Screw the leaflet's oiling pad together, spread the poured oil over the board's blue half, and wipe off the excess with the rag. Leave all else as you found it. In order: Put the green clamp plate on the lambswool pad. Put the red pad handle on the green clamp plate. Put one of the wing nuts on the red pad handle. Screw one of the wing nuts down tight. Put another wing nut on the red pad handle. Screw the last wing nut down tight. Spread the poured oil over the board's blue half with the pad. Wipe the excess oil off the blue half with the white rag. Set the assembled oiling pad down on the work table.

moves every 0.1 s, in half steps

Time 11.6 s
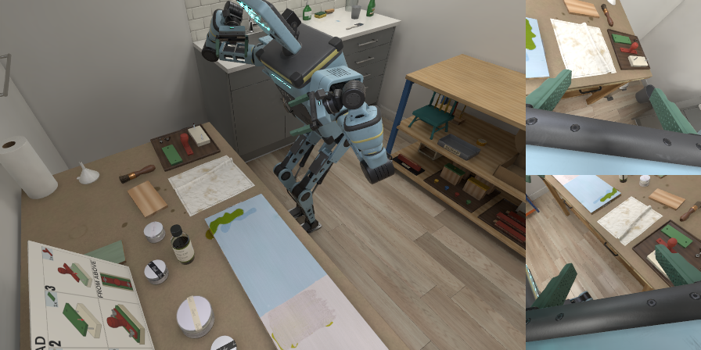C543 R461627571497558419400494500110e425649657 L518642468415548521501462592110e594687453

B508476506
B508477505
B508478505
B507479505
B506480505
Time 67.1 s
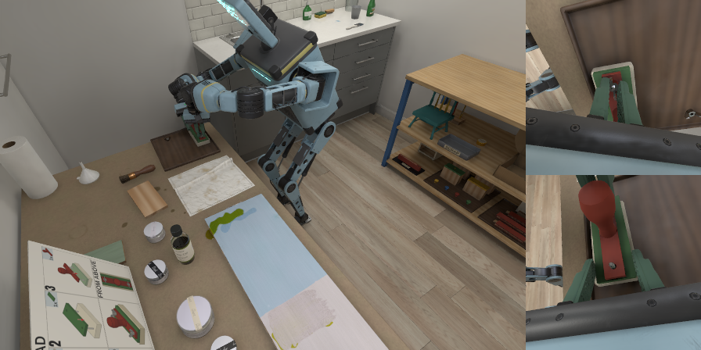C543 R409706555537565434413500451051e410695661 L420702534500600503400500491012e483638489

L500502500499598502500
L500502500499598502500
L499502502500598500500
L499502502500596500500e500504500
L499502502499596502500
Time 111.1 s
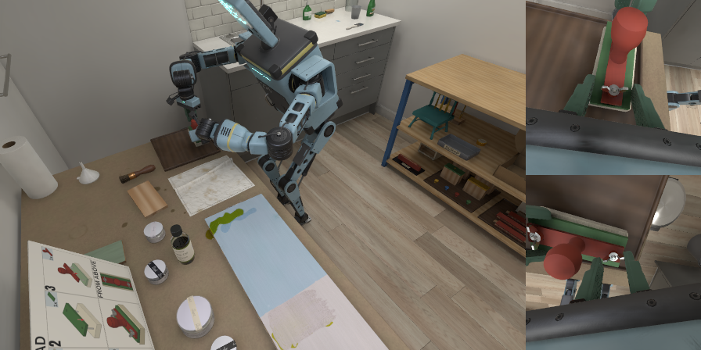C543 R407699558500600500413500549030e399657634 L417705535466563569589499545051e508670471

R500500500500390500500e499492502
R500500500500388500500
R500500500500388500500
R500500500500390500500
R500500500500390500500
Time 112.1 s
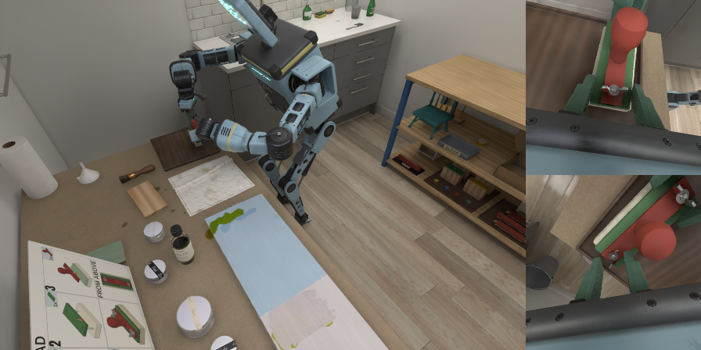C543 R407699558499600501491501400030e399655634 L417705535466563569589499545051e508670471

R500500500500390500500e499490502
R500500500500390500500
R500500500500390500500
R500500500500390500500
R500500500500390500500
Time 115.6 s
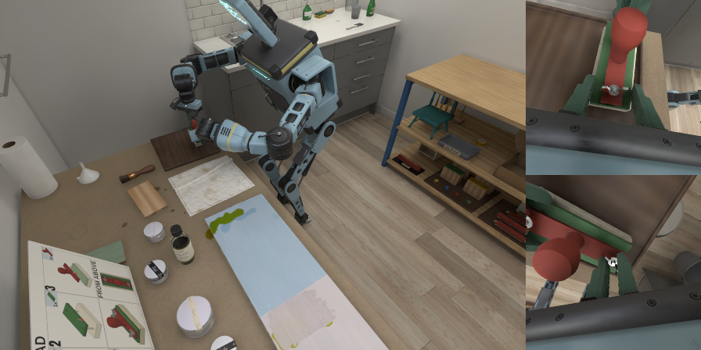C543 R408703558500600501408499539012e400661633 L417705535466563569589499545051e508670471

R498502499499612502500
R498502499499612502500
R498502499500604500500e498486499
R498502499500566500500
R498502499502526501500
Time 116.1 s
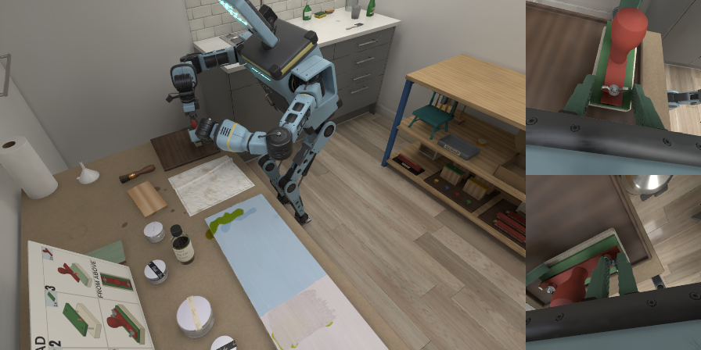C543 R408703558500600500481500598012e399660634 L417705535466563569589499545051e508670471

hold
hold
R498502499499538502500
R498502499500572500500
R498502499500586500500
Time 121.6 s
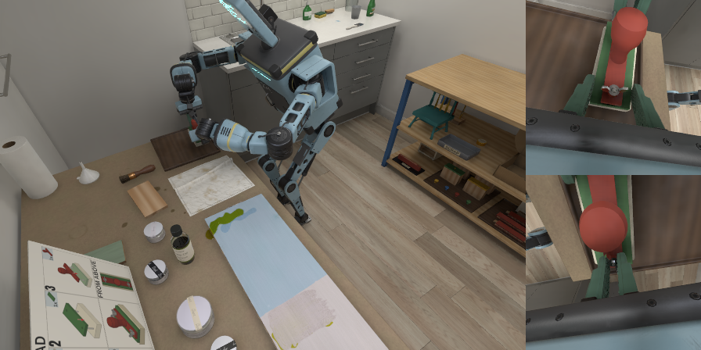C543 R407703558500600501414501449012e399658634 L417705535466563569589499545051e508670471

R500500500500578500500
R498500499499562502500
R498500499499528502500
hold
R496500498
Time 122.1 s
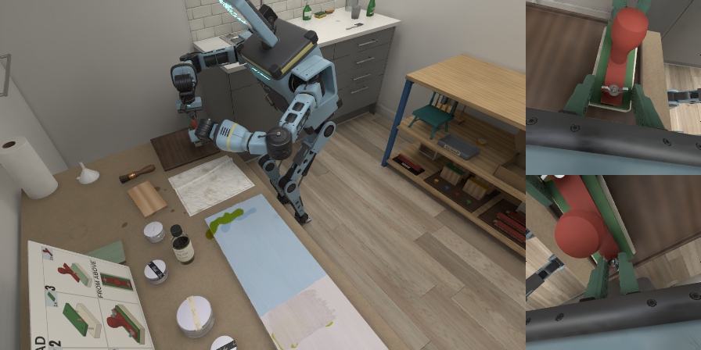C543 R408703558500600501402500481015e399658634 L417705534467563570590499544051e508670471

R496500498500508500517 L502500501500496500515
hold
hold
L498500499
R500496500 L498496499
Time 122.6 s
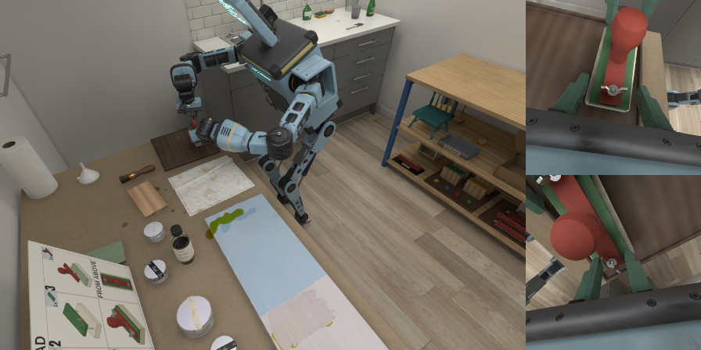C543 R407703558500600501401500484032e399658634 L417705535466563569589499545066e508670471

R500476500 L502474496
R500456500499506502500 L503450495500498500493
R498466499493536506500 L497432512500490500500
R499488497488568508500 L488426530500482500494
R496500498485584509500 L487440534500482500500
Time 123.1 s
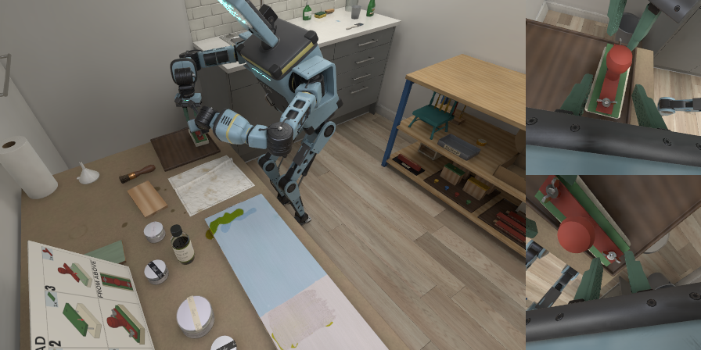C543 R407697557496600496401496511032e399656635 L416691537461563567586499551056e508663470

R495500497483586508500e497500516 L490460526500486500500
R497500497480584506500 L494482513
R495498497478580505503
R482490511482550505500
R466478526487516509503 L500500500
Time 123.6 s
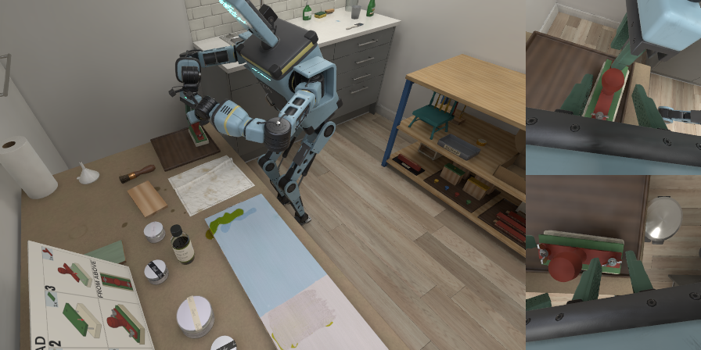C543 R405696558483597485431499573035e398657640 L415686540457563564582499557056e506660470

R446466541487502514500
R434460553484500517503
R428454559483500518500
R427452559484500519504
R427454557484498519500
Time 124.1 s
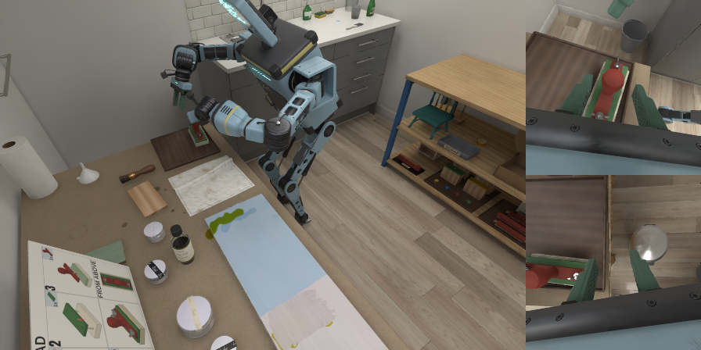C543 R387685572468590471432499574044e398654662 L415685541457563564582499557056e506660470

R427454559483498518504
R427452559483500518500e520490584
R428452559483500518503e524490577
R428452559483500518500e527494574
R427452557483500518503
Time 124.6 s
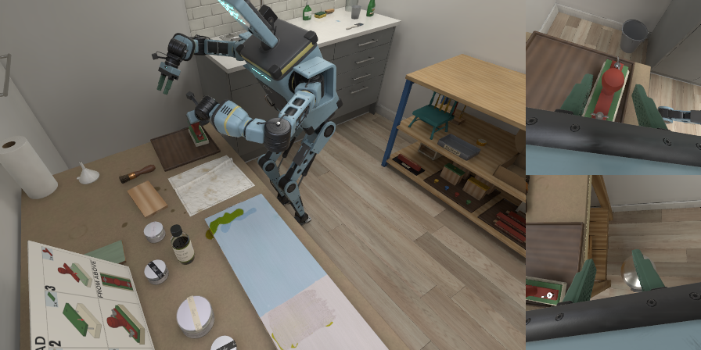C543 R367672588454578457432500573051e404652684 L415686541457563564582499557056e506660470

R430454556483500518500
R439458551485500517500
R454468538490500513500
R469480523492500507500
R483490512
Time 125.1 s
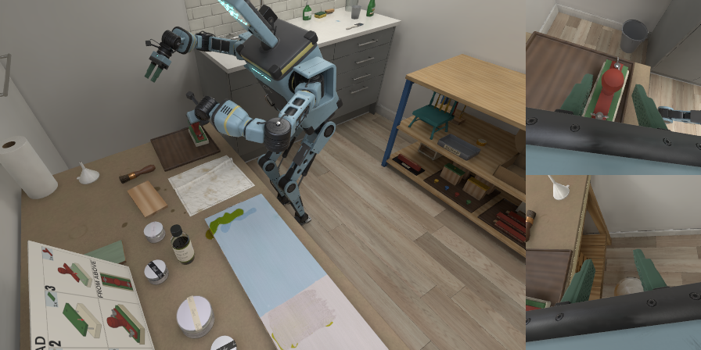C543 R353662600445565448431499573054e410652696 L415685541457563564582499557056e506660470

R496496505499502502500
hold
hold
L494510508
L488520516
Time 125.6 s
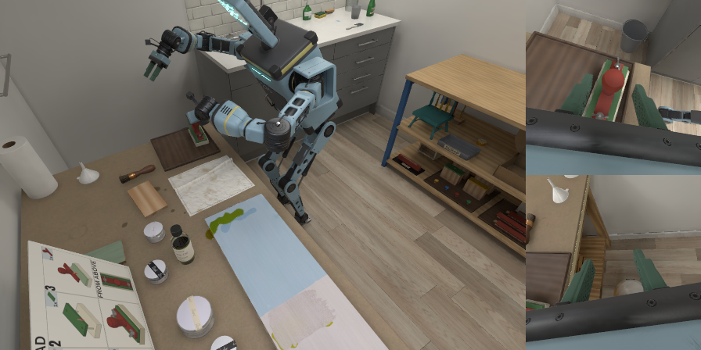C543 R352661600444565449432499573054e410652696 L414686541457563564582499557056e505660470

L485528522500502500500e484506510
L487528523
L489524519
L492518512
L495508506
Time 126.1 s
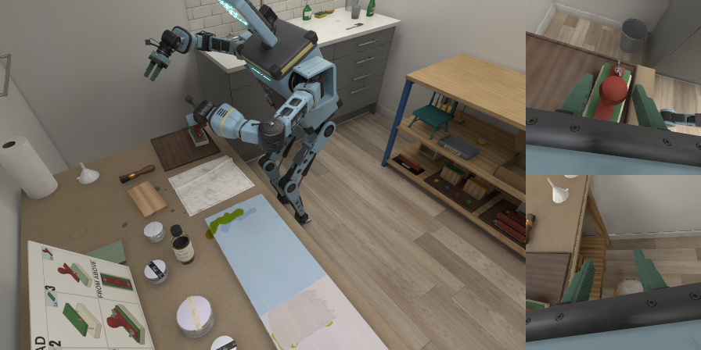C543 R352661600444565449432499573054e410652696 L411693546457563565583499556056e501662473

hold
hold
L500500500500502500460
L500500500500502500460
L500500500500500500460
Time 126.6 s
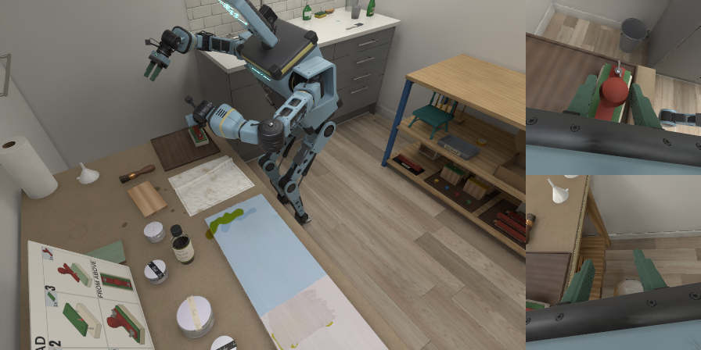C543 R352661600444565449432499573054e410652696 L411693547458563565583499555039e501663474

L500500500500498500461
hold
hold
L500494500
L500474500
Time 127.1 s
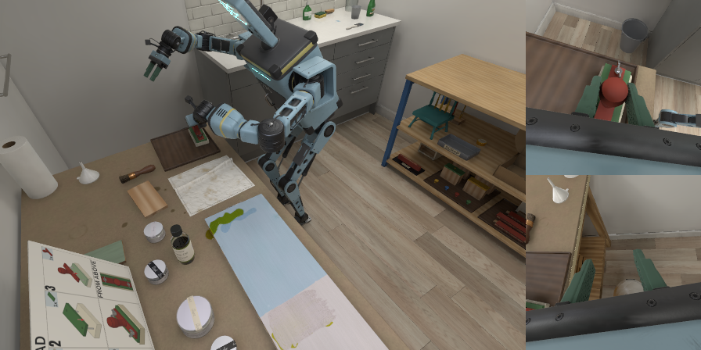C543 R352661600444565449432499573054e410652696 L411693547457563564583499556034e501662474

L500448500
L505434503500490500500
L509430504502480501500
L512444503501472503500
L515462507500466500500
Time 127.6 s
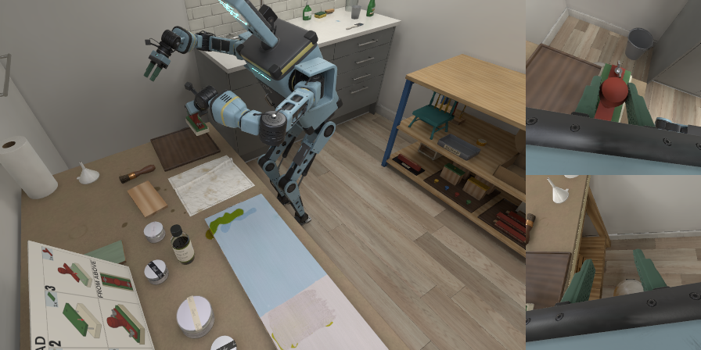C543 R352661600444565449432499573054e410652696 L412678547449563558575499566034e503652472

L515468507502462501500e514450493
L515468507502462501500e511454496
L515470505500464500500e504458502
R500500500 L515470505500464500500
L515470505500464500500
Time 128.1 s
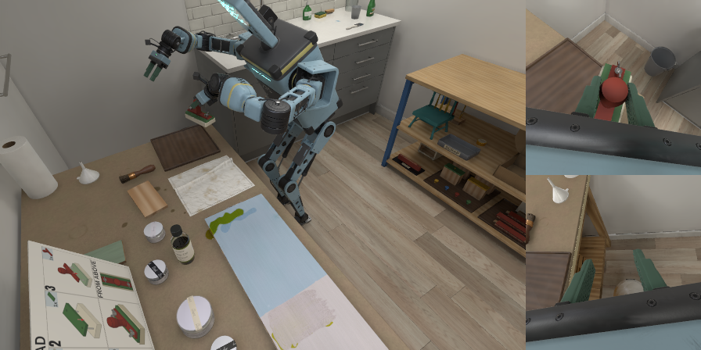C543 R352661600444565449432499573054e410652696 L416669549432563537548500588034e504641471

L515472505502466501500
L512478503502474501500
L506486501502482501500
L502492501
hold
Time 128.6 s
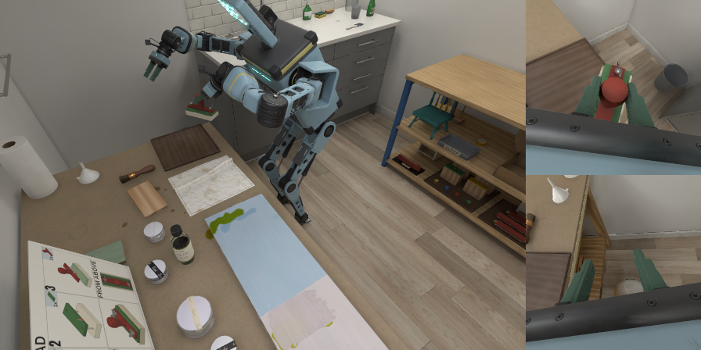C543 R352661600444565449432499573054e410652696 L419664550425563523528499596034e502637473

hold
hold
hold
B500502500
B500505500
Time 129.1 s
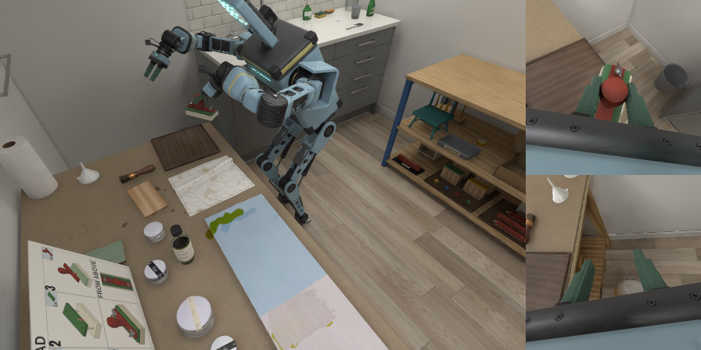C543 R352661600444565449432499573054e410652696 L419664550426563523528499596034e502637473

B500507500
B500509500
B500511500
B500514500
B500516500
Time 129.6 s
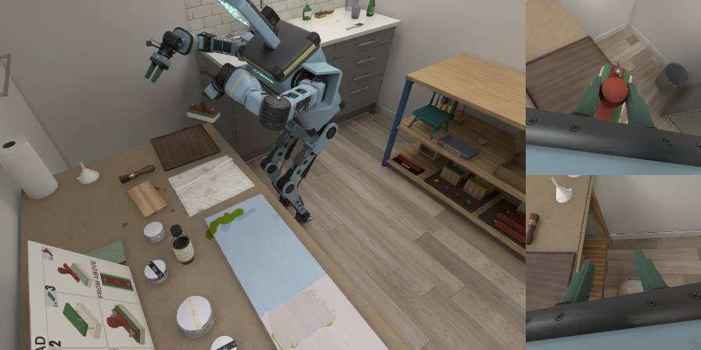C543 R355661595444565449432499573054e413652691 L422664545426563523528499596034e505637469

B500518501
B499520501
B499522500
L503498499 B500524500
B500525500
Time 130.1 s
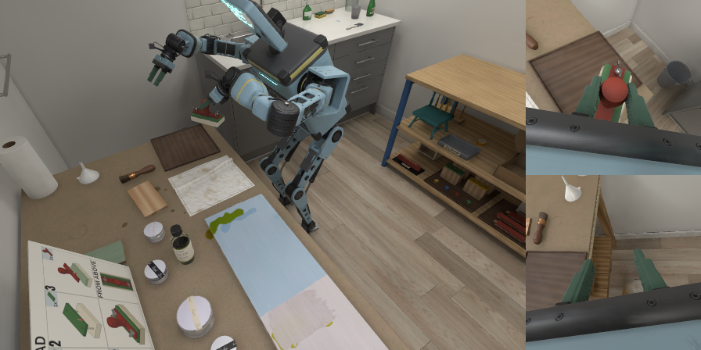C543 R361661585444565448432499573054e419652681 L428664535425563523528499596034e511637459

B500527501
B500529501
B500531500
B499532500
B499533501
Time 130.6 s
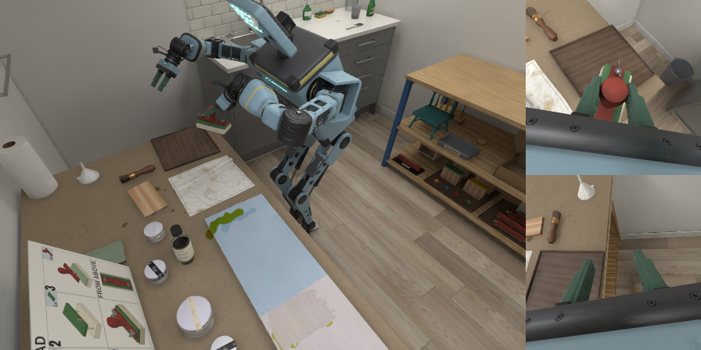C543 R370661571444565448432499573054e427652667 L437664521425563523528499596034e520637445

B500534501
B500536500
B500537500
B499537501
B499538501
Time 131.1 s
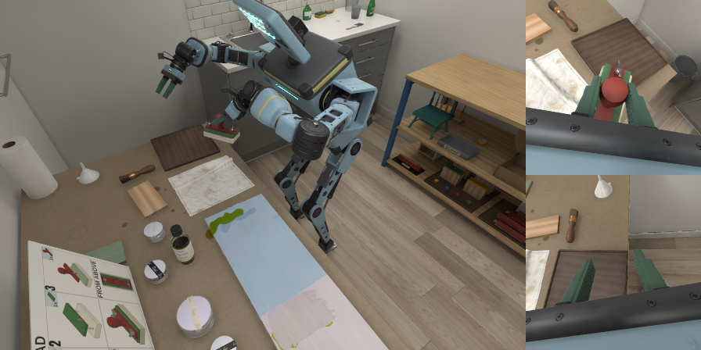C543 R379661556444565448432499573054e437652650 L446664506425563522528499596034e531637428

B500539500
B500540500
B500540501
B499540501
B499539501
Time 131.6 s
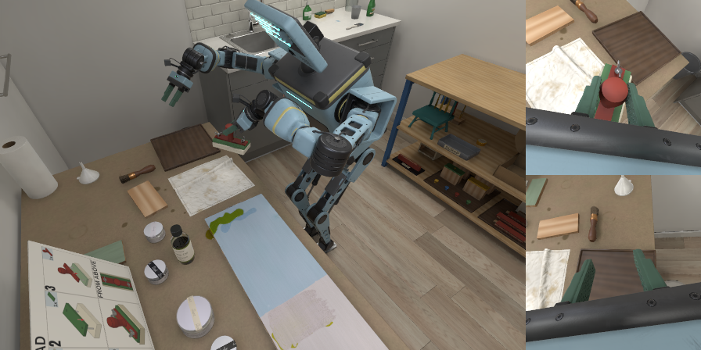C543 R392661535444565448431499573054e449652631 L459664485425563522528499596034e542637409

B500540500
B500540500
B500539501
B499538501
B499538501
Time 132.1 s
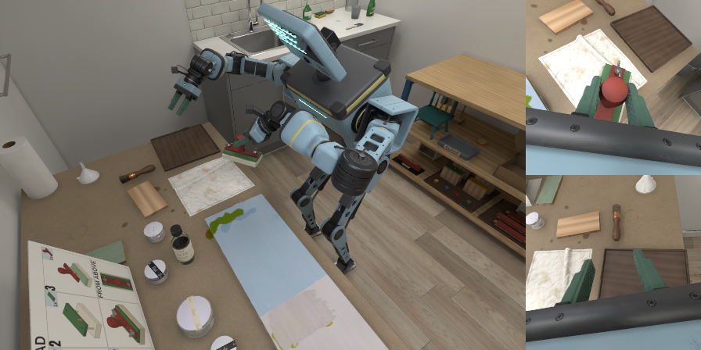C543 R403661516444565448431499573054e460652612 L470664466425563522527499596034e554637391

B500538500
B500537500
B500536500
B499535501
B499533501
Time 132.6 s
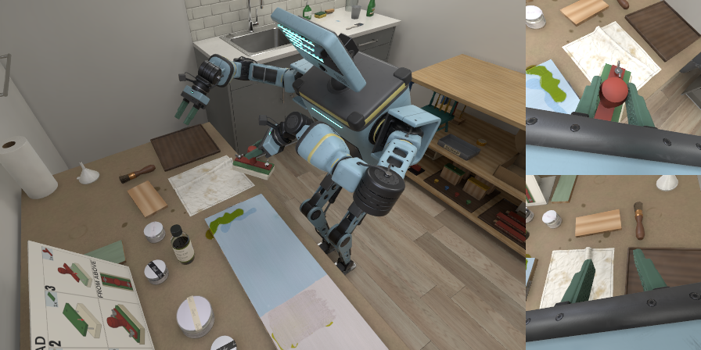C543 R414661499444565448431499572054e470652595 L481664449425563522527499596034e565637374

B500532501
B500530500
B500529500
B500528500
B499526501
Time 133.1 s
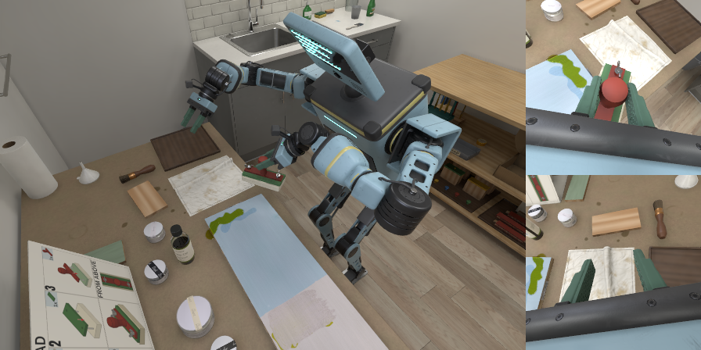C543 R423661484444565448431499572054e479652581 L490664435425563522527499596034e574637360

B499524501
B500522500
B500520500
B500517500
B500515500
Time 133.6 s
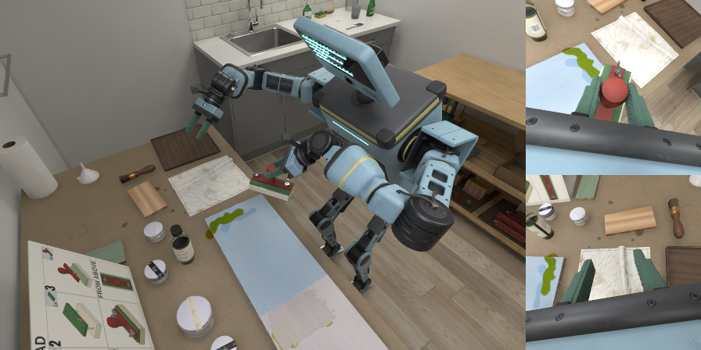C543 R429661474445565448431499572054e485652571 L497664425425563522527499596034e581637350

B500514500
B500512500
B500509500
B500507501
B500505501
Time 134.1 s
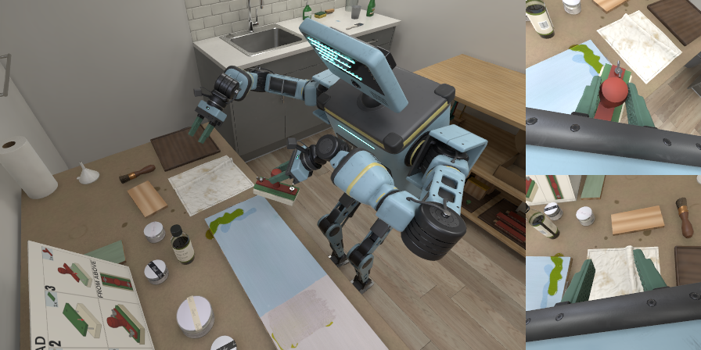C543 R432661469445565448431499572054e488652566 L500664420425563522527499596034e584637345

hold
hold
hold
hold
hold
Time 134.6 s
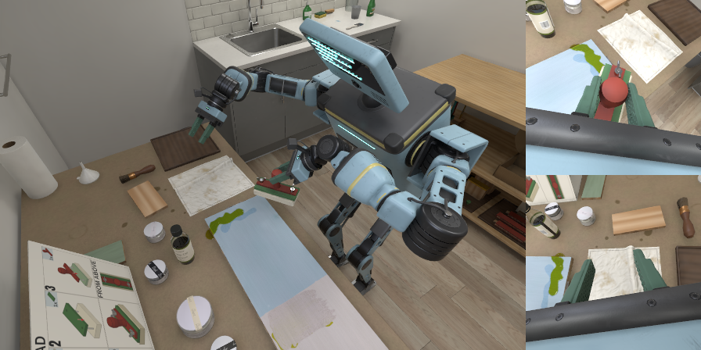C543 R432661469445565448431499572054e488652565 L500664419425563522527499596034e584637344

L486504498500492500500
L468512498500482500500
L453520500500472500500
L444522497502466501500
L439522497502464501500e442504547
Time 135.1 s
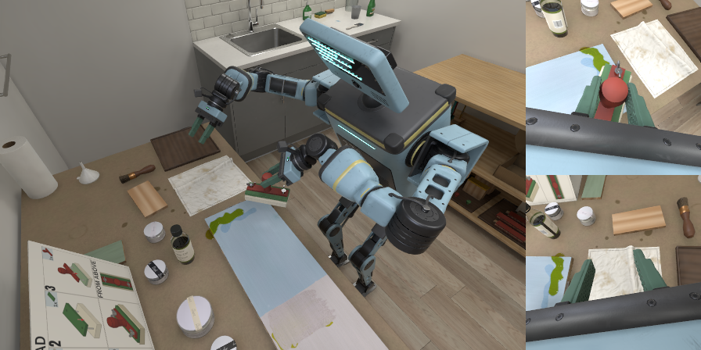C543 R432661469445565448431499572054e488652565 L492668419423563510511499599034e575638351

L438524495500464500500e442498552
L438524495500464500500
L439524497500464500500
L439522497502462501500
L442524496502462501500
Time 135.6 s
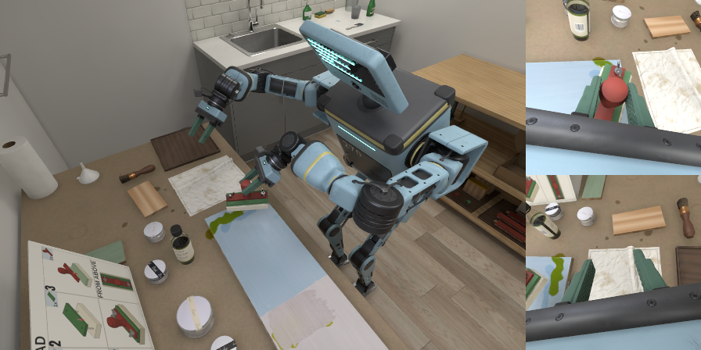C543 R432661468445565448431499572054e488653565 L474676417426564481473498596034e560640366

L442524496500464500500
L441522498500464500500
L441524498501464498500
L444524497500466500500
L459530498502474501500
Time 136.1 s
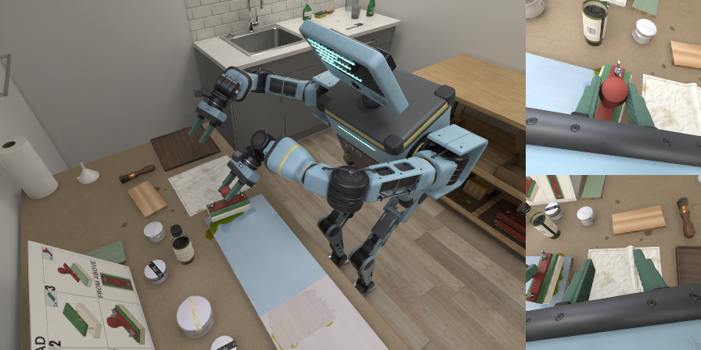C543 R432661469445565448431499572054e488653565 L458683417438565457442498581034e548645387

L476538499502484501500
L489538499500492500500e492516525
L496532500e500510509
L500518500
hold
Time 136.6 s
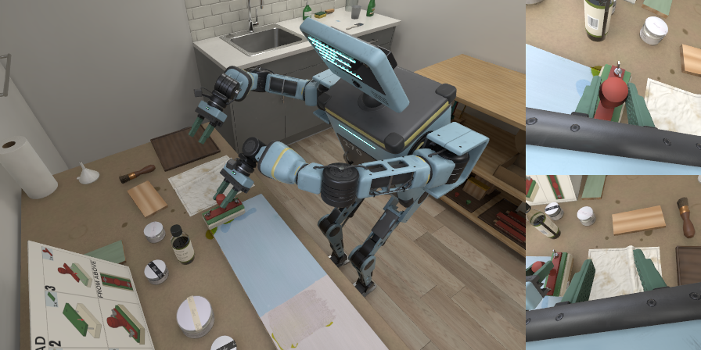C543 R432661469445565448431499572054e489652565 L454692416441565452436498577034e546649394

L502504501
hold
hold
hold
L515504478
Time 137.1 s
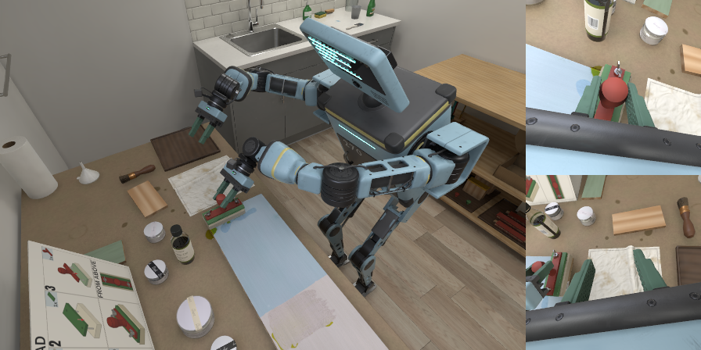C543 R432661469445565448431499572054e489652565 L454692416441565452436498577034e546649394

L529504454
L542504427
L551506413
L554506406
L555506404
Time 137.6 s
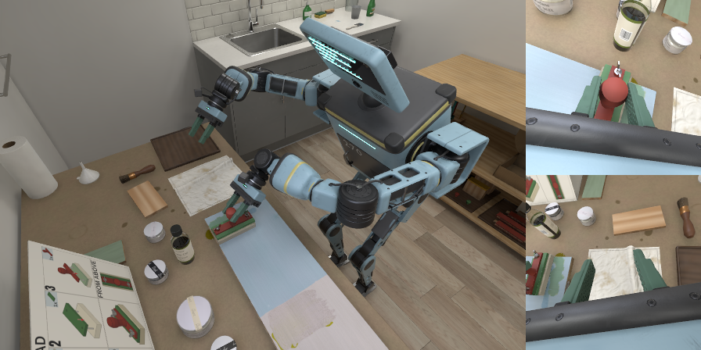C543 R432661469445565448431499572054e489652565 L465691398440565452436497577034e554648373

L555506404e559492415
L555506404e562492421
L556506407e570496423
L557506405e574496429
L557506405
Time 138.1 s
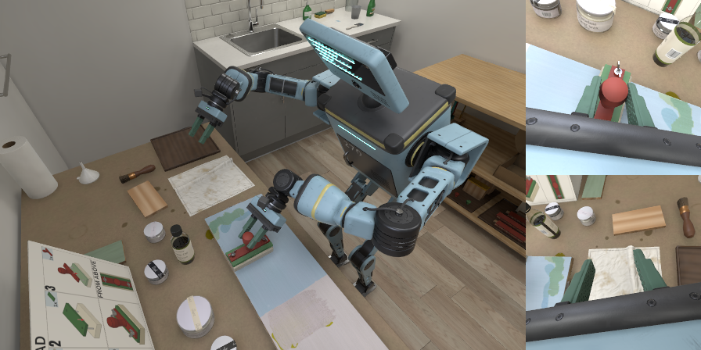C543 R432661469445565448431499572054e488652565 L480691374440564452436497577034e572646352

L555504404
L556504407
L556504412
L566504432e578498462
L575504459e581496466
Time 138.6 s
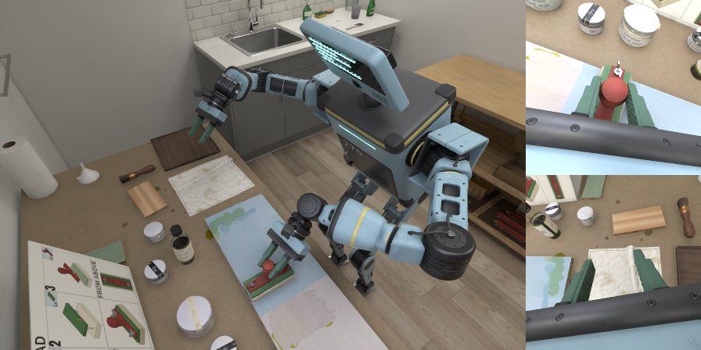C543 R432661469445565448431499572054e489652565 L495691351440564452436498577034e594647338

L586504501e568500475
L588504538e547500485
L572504562e518498495
L547504574e488500503
L502504583e442500519
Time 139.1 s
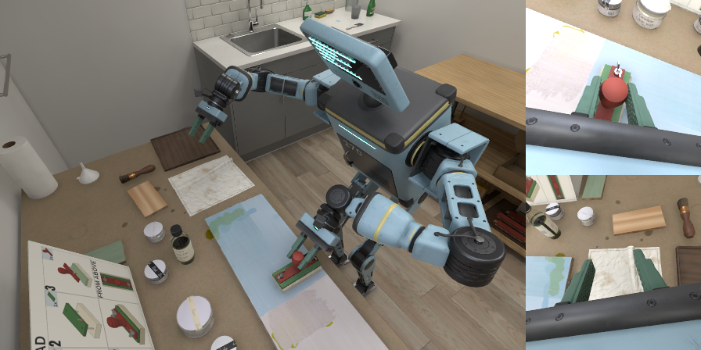C543 R433661469445565448431499572054e488652565 L514691361440564451436499577034e602646335

L465504590e407498537
L447504592e398498546
L446504594e401502554
L448504595e407504559
L447504592e411506568
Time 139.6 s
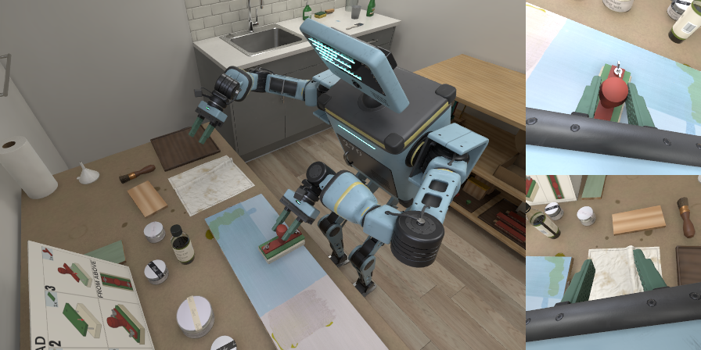C543 R433661469445565448431499572054e488652565 L502691385441565451435499576034e576646348

L447504592e419506572
L446504594e426504575
L446504594e433504579
L446504594e437508585
L446504594e446506585
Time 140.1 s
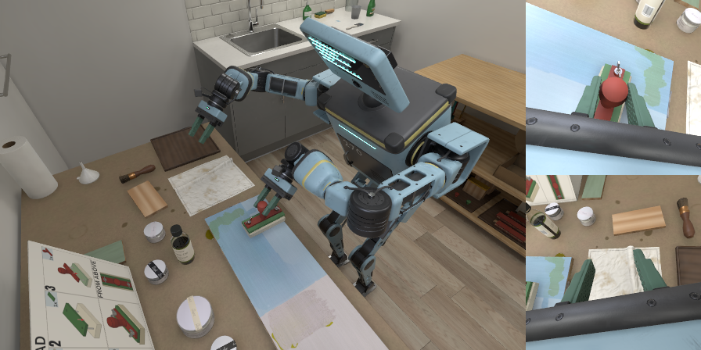C543 R432661469445565448431499572054e488652565 L489691407441565451435499576034e556647370

L445504591
L438502583
L433502565
L422502518
L415502470
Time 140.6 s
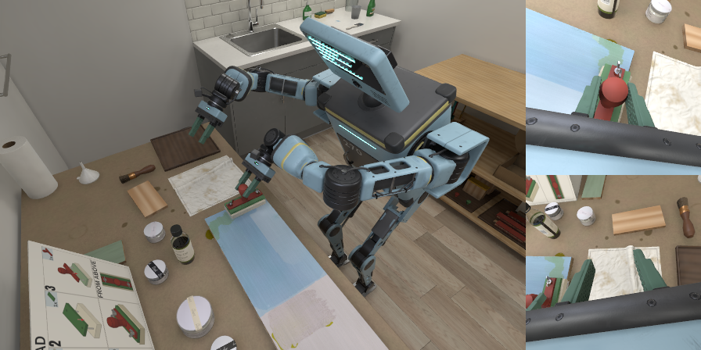C543 R433661469445565448431499572054e489652565 L470691427442565452435499576034e546649391

L416502439
L431502431
L485502435
L542502445
L578502482
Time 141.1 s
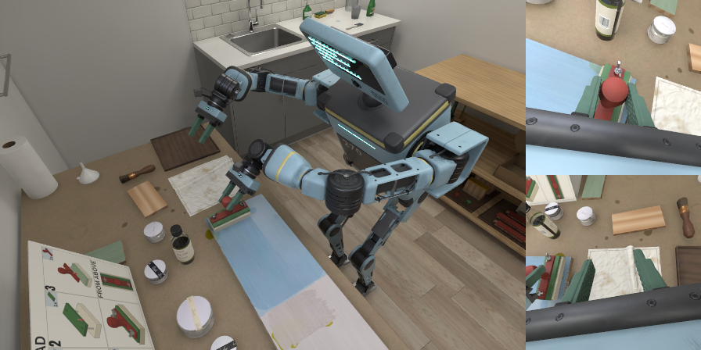C543 R432661469445565448431499572054e489652565 L461692412441565453436498577034e549649385

L589504523e515492465
L591504537e511490477
L590504521
L577504473
L564504427
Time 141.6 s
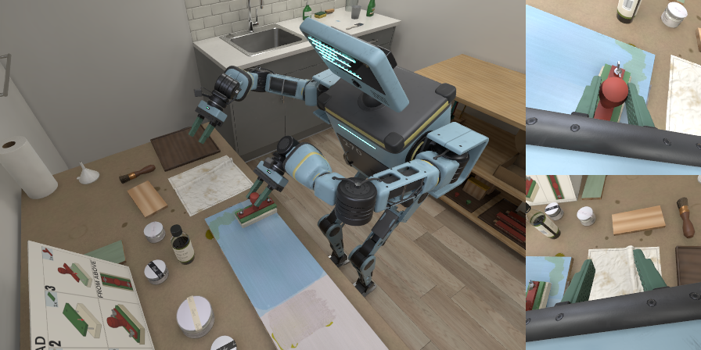C543 R432661469445565448431499572054e489652565 L482691417440565452436498577034e553648375

L557504405
L556504403
L555504404e574492416
L555504404e580490421
L557504405e588496425
